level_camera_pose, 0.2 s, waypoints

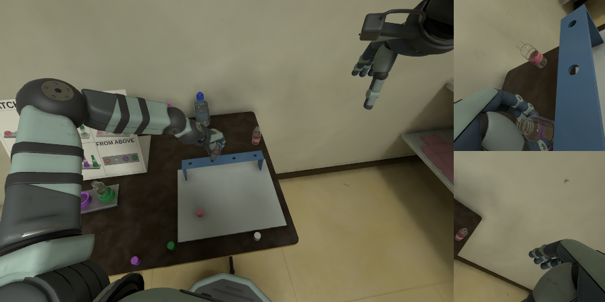R 243 210 310, 0 100 0, 22 0 97, 81, tips 13 -10 103, 18 89 104, 3 90 105, -11 90 102. L -40 586 460, -1 100 1, -58 0 -81, 27, tips 12 -20 104, 20 -60 106, 5 -59 105, -8 -34 53. Base. Head 13 52. Camera 650, 0 79 61, 100 0 0
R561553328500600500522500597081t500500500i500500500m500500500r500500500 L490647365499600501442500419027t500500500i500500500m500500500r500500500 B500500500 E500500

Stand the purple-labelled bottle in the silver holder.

L490647365499600501442500419012t502486496i499509498m500506498r500500498
